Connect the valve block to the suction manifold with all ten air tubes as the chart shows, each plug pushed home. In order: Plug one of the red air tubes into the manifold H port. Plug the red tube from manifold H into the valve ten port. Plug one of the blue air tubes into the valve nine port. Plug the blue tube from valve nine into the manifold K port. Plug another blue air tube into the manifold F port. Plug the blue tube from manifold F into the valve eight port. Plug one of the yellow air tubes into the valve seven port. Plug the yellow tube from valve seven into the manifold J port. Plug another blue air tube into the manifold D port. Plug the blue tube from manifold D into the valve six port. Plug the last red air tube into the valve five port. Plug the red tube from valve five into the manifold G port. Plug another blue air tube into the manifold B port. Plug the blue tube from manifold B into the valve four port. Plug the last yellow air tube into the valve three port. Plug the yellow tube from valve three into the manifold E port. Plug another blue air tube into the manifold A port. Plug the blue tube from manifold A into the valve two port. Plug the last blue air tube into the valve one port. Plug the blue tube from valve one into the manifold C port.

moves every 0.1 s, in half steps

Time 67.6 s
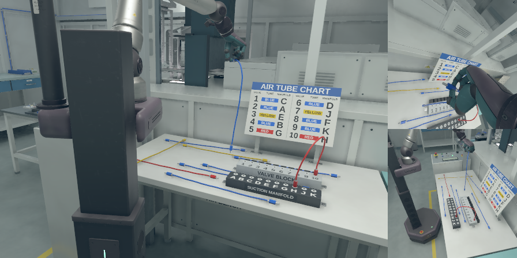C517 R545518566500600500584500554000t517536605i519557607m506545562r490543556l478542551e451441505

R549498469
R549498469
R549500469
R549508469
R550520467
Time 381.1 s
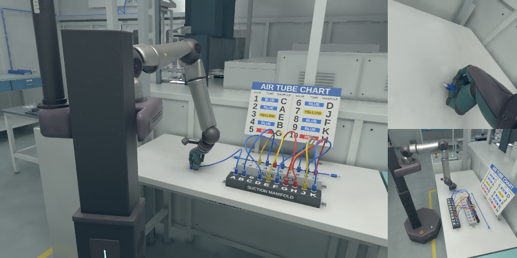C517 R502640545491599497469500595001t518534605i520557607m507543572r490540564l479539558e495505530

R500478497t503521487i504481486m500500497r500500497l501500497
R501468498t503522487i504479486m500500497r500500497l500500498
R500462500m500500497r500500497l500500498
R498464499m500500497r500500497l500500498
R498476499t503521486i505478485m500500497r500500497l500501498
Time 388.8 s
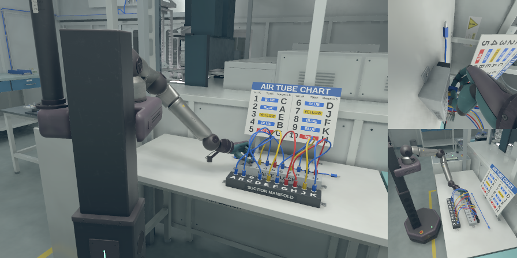C517 R572627541579553470543488590001t512536606i519558608m507545563r490543556l478542551e460538541

R497502497
R497498497
R497496497
hold
hold
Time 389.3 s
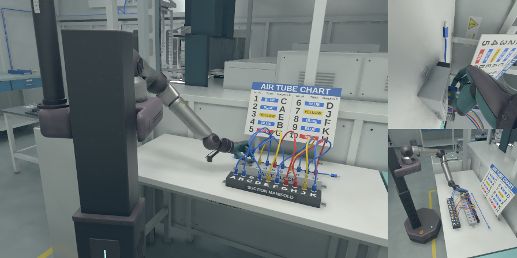C517 R572627541579553469543488590001t513535606i519558608m507545563r490543556l478542551e460538541

R497498497t506517489i504482488
R497500497t502506497i501493497
Rt500499500i500501500
R497502497t500497500i500503500
Rt500495500i500505500
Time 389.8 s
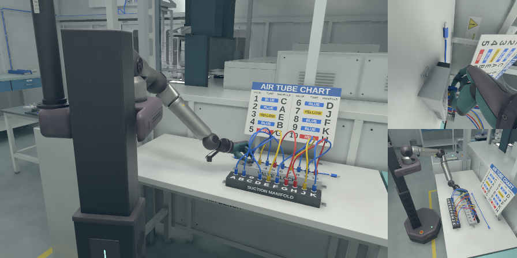C517 R572627541579553469543488590002t513534606i518559609m507545563r490543556l478542551e459538541

R498500499t501489502i499511499m500499505r500498504l500499501
R494496500t503493501i499509499m500498507l501498505
R490492502t503497499i499504499m500498507r500498507l500499504
R479484506m499500506r500500504l500499503
R469476510502500501500t502501499m499501504r500500502l500500502
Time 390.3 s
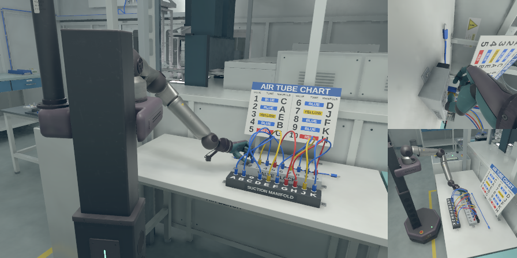C517 R570626542579553469543488590014t516526606i517568608m507542571r490541562l478540555e458537541

R459466517503500505500m500501503r500500502
R449456522508500509500l501500502
R439446527511502515500r500500502
R431440530514502520500r500500502l500500502
R431436533516500522500
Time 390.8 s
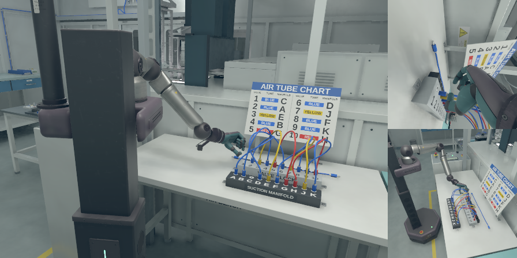C517 R559617547575561472544486589014t517526606i517568608m507543574r490541565l479540558e451522545

R434440530516500522500r500499501
R448452523512500516500
R463466515508500512500l501499501
R481482507505500507500
hold
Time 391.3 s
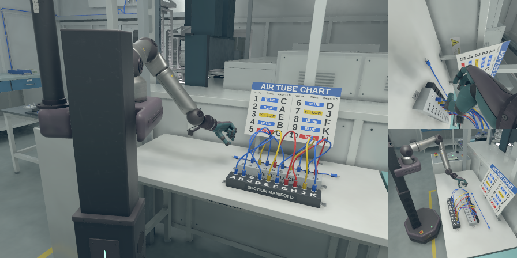C517 R548608552567571478545484588014t517526606i517568608m507543574r490540566l479539560e449504544

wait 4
R501498498
hold
hold
R501500498 B502504500
B506516500
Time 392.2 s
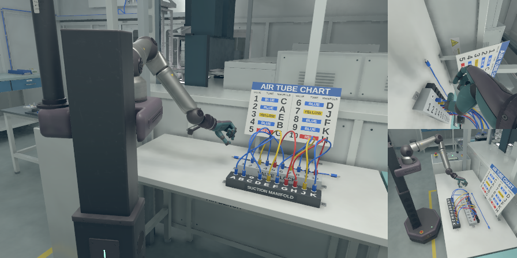C517 R547608553567571478546484587014t517526606i517568608m507543574r490540566l479539560e449503545

B511530501
B515541501
B517544501
B515538500
B509523500
